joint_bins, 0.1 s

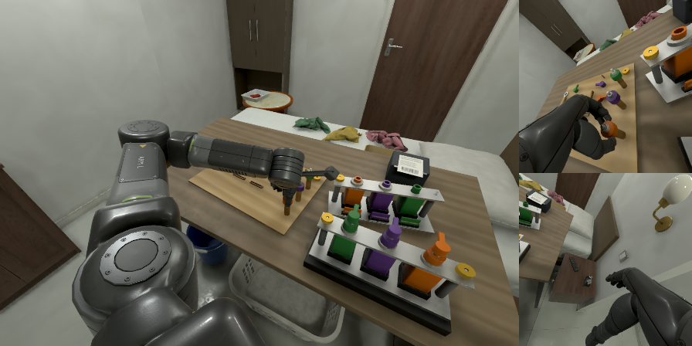R joints 14 119 15 122 107 -66 38, 363 -334 1191, 0 0 -100, 100 0 0, 96, tips 15 -12 123, 21 106 124, 4 106 125, -13 107 122, -28 104 102. L joints 82 80 -90 127 46 -88 99, 393 407 931, 0 1 -100, -65 -76 -1, 29, tips 15 -25 124, 24 -68 125, 6 -69 125, -10 -40 66, -21 -39 60. Torso joints 298. Base. Head 54 37. Camera 59 71 1401, 45 65 -62, 81 -59 -3

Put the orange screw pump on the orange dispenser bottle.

128 128 128 128 128 128 128 255 128 128 128 128 128 128 128 128 128 128 128 128 128 128 128 128 128 128 128 128 128 128 33 128 129 128 128 127 128 128 130 128 128 128 128 128 128 128 128 128 128 128 128 128
